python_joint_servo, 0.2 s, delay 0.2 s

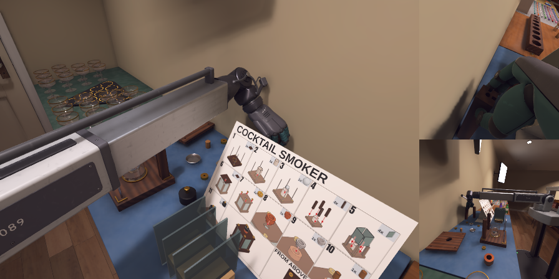R joints 0 89 323 -41 -83 115, 905 -131 1010, 34 -9 -94, -27 -96 0, 23, tips 18 32 121, 23 72 123, 8 68 124, -8 30 73, -17 31 64. Torso joints 706. Base. Camera 266 -362 1457, 65 52 -56, 61 -79 -2
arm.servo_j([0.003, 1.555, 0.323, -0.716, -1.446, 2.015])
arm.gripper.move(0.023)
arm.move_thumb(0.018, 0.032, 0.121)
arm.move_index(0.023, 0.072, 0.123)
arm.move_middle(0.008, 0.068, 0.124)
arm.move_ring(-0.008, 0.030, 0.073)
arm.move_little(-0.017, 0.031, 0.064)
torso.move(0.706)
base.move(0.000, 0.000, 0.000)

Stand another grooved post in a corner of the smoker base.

arm.servo_j([0.001, 1.581, 0.318, -0.714, -1.467, 1.999])
arm.gripper.move(0.008)
arm.move_thumb(0.017, 0.055, 0.111)
arm.move_index(0.023, 0.068, 0.122)
arm.move_middle(0.006, 0.043, 0.115)
arm.move_ring(-0.008, 0.029, 0.068)
arm.move_little(-0.016, 0.030, 0.059)
